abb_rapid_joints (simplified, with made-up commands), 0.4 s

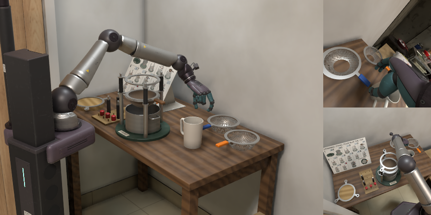R joints -1 57 -37 64 -12 52 79, 639 -307 153, 0 -9 -100, -1 -100 9, 56, tips 14 11 124, 24 82 126, 6 82 125, -10 40 66, -21 39 60. Torso joints 609. Base. Camera -1103 -1334 937, 75 55 -36, 59 -81 1
MoveAbsJ [-1.5,56.7,-37.3,64.0,-11.8,52.1,79.4], v10, fine, tool0;
g_MoveTo 56.5;
Set_thumb [14.5,10.8,124.4];
Set_index [23.9,82.2,125.5];
Set_middle [5.9,82.3,125.2];
Set_ring [-9.8,40.0,66.0];
Set_little [-21.1,38.6,59.7];
Set_torso [608.6];
Set_base [0.0,0.0,0.0];

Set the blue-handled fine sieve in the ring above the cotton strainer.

MoveAbsJ [9.1,68.0,-32.2,45.1,-2.8,65.6,83.4], v200, fine, tool0;
Set_thumb [14.6,10.7,124.4];
Set_index [23.8,82.5,125.5];
Set_middle [5.8,82.3,125.2];
Set_ring [-9.9,40.1,66.1];
Set_little [-20.9,38.6,59.2];
Set_base [0.0,0.1,0.0];
